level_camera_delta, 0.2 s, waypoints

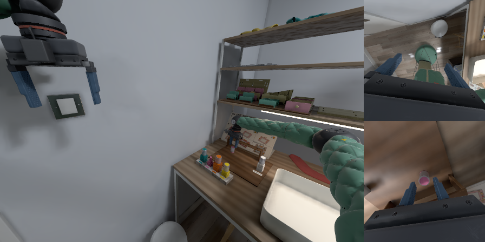R 427 540 869, 0 100 0, -42 0 91, 44. L -269 56 283, 0 100 0, 96 0 27, 110. Base. Camera 619, 0 35 93, 100 0 0

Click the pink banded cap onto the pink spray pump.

R500500500500500500500 L500500500500500500500 B500500500
